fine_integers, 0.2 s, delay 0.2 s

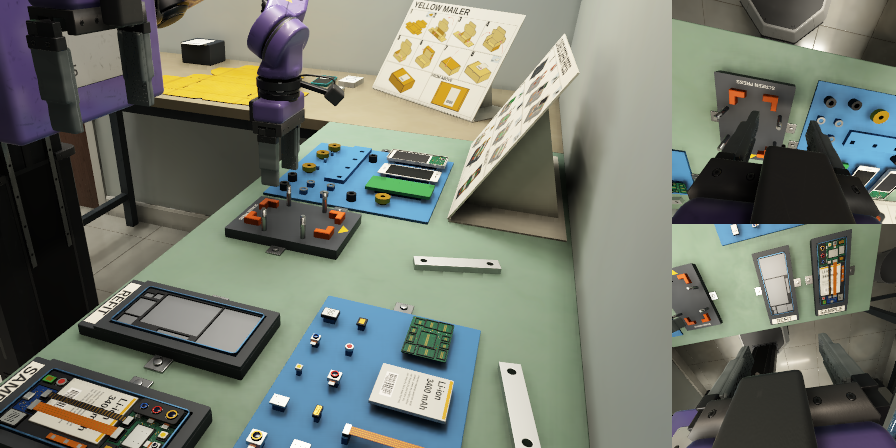R 380 -273 259, 0 0 -100, 0 -100 0, 94. L 409 70 72, 0 0 -100, -1 100 0, 68. Base. Camera 768 -700 411, -28 84 -46, 94 34 4
38009,-27286,25925,-31399,20,-4,9400,40855,6999,7166,-185,31380,54,6806,0,0,0

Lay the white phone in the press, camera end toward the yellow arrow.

38050,-27220,25938,-31412,20,-3,9400,46888,18190,7545,-190,31420,15,6806,-13,0,-3
